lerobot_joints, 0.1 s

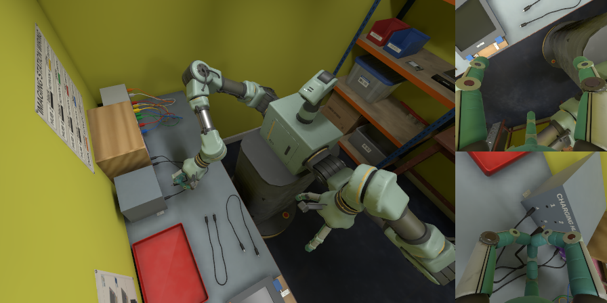R joints 121 16 -120 114 -133 82 -34, 555 -63 913, 62 -8 -78, 28 -91 31, 2, tips 0 -9 133, 7 4 129, -7 7 133. L joints 154 63 -102 115 -114 161 -101, 270 336 1125, 0 0 -100, 0 -100 0, 142, tips 0 82 147, 71 -41 147, -71 -41 147. Torso joints 223. Base. Camera 630 328 1714, -34 -45 -82, -86 49 9
{"right_j1.pos": 121.4, "right_j2.pos": 15.8, "right_j3.pos": -119.6, "right_j4.pos": 113.9, "right_j5.pos": -132.8, "right_j6.pos": 82.1, "right_j7.pos": -33.6, "right_grip.pos": 1, "right_thumb_x.pos": 0.0, "right_thumb_y.pos": -9.0, "right_thumb_z.pos": 132.7, "right_index_x.pos": 6.6, "right_index_y.pos": 3.6, "right_index_z.pos": 129.4, "right_middle_x.pos": -7.4, "right_middle_y.pos": 6.6, "right_middle_z.pos": 133.3, "left_j1.pos": 153.9, "left_j2.pos": 63.2, "left_j3.pos": -102.4, "left_j4.pos": 114.6, "left_j5.pos": -114.0, "left_j6.pos": 160.6, "left_j7.pos": -100.9, "left_grip.pos": 100, "left_thumb_x.pos": 0.0, "left_thumb_y.pos": 82.0, "left_thumb_z.pos": 146.6, "left_index_x.pos": 71.1, "left_index_y.pos": -41.1, "left_index_z.pos": 146.5, "left_middle_x.pos": -71.1, "left_middle_y.pos": -41.0, "left_middle_z.pos": 146.5, "t1.pos": 222.5, "forward.pos": 0.0, "left.pos": 0.0, "turn_left.pos": 0.0}

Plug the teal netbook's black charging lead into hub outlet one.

{"right_j1.pos": 118.7, "right_j2.pos": 15.4, "right_j3.pos": -120.1, "right_j4.pos": 110.0, "right_j5.pos": -134.2, "right_j6.pos": 78.5, "right_j7.pos": -36.1, "right_grip.pos": 0, "right_thumb_x.pos": 0.0, "right_thumb_y.pos": -4.2, "right_thumb_z.pos": 129.4, "right_index_x.pos": 5.5, "right_index_y.pos": 2.9, "right_index_z.pos": 128.6, "right_middle_x.pos": -0.9, "right_middle_y.pos": 0.6, "right_middle_z.pos": 127.7, "left_j1.pos": 153.9, "left_j2.pos": 63.2, "left_j3.pos": -102.4, "left_j4.pos": 114.6, "left_j5.pos": -114.0, "left_j6.pos": 160.6, "left_j7.pos": -101.0, "left_grip.pos": 100, "left_thumb_x.pos": 0.0, "left_thumb_y.pos": 82.0, "left_thumb_z.pos": 146.6, "left_index_x.pos": 71.1, "left_index_y.pos": -41.1, "left_index_z.pos": 146.5, "left_middle_x.pos": -71.1, "left_middle_y.pos": -41.1, "left_middle_z.pos": 146.5, "t1.pos": 222.5, "forward.pos": 0.0, "left.pos": 0.0, "turn_left.pos": 0.0}
